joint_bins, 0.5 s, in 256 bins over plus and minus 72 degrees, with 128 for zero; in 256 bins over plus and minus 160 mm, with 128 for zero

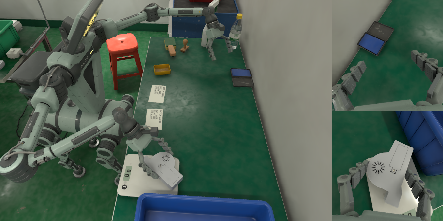R joints 83 80 -72 122 -122 79 61, 571 -398 64, 63 -21 -75, -32 -95 0, 95. L joints 94 49 -80 65 -76 68 -28, 759 292 93, 46 -42 -78, -68 -74 0, 116. Torso joints 284. Camera 664 -781 812, -13 65 -75, 98 20 0

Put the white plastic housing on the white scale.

122 142 125 134 129 112 120 185 128 128 128 128 128 128 128 254 128
